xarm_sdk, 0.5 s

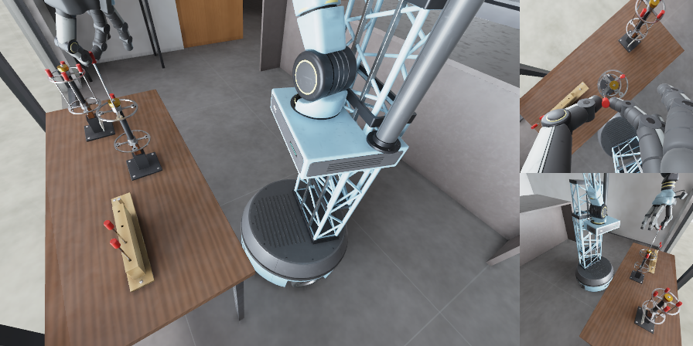R 649 -39 1175, 28 -17 -94, -46 -89 3, 9, tips 0 -18 175, 30 95 176, 0 13 178, -30 96 176. Base. Camera 396 605 1422, -18 -64 -75, -98 21 5
arm.set_servo_cartesian([648.8, -38.6, 1174.9, 178.3, -19.2, -26.9])
arm.set_gripper_position(48)
arm.move_thumb(0.0, -18.4, 175.2)
arm.move_index(30.3, 94.8, 176.0)
arm.move_middle(0.0, 13.5, 177.6)
arm.move_ring(-30.3, 95.8, 175.7)
base.move(0.0, 0.0, 0.0)

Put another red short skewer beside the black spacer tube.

arm.set_servo_cartesian([648.3, -37.9, 1156.8, 178.3, -19.2, -26.9])
arm.set_gripper_position(0)
arm.move_thumb(0.0, -10.0, 172.3)
arm.move_index(30.3, 94.9, 175.9)
arm.move_middle(0.0, 0.3, 172.2)
arm.move_ring(-30.3, 95.5, 175.9)
